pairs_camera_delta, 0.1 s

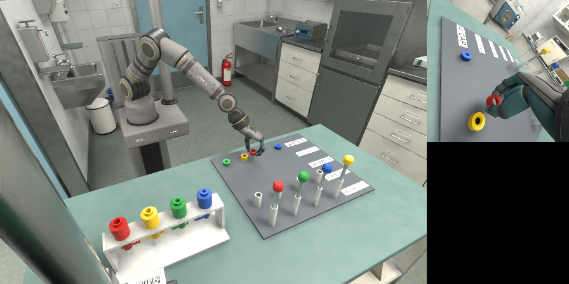R 155 34 878, 3 82 58, 88 25 -40, 22, tips 13 21 105, 18 55 106, 3 55 105. Base. Camera 595, -3 -82 -58

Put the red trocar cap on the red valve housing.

position x=-45 y=+8 z=-53 rotation rx=+0.2 ry=+6.1 rz=+4.4 grip=-15 thumb thumb_x=+0 thumb_y=+8 thumb_z=-1 index index_x=+0 index_y=-5 index_z=-1 middle middle_x=+0 middle_y=-3 middle_z=+0
